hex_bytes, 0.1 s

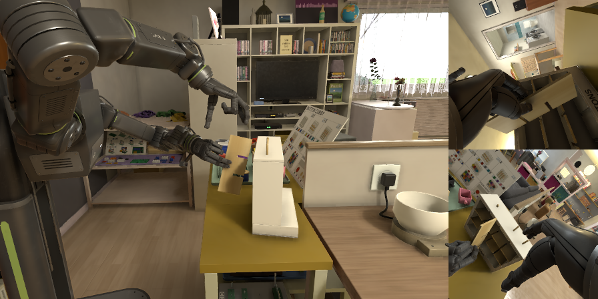R 3 118 672, 8 100 0, 98 -8 20, 81, tips 13 -11 103, 20 89 104, 5 90 105, -8 34 56, -18 32 50. L 3 255 746, 92 38 -10, 0 26 97, 0, tips 13 -33 104, 20 -45 105, 6 -46 105, -8 -36 47, -18 -35 43. Base. Camera 1200, -1 27 96, 100 2 0

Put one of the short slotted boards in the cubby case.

8008008008008008000008008008008008008008008008008008008008008008008647918408787918CFFFF800800800800800800800800800800800800800800800800800800
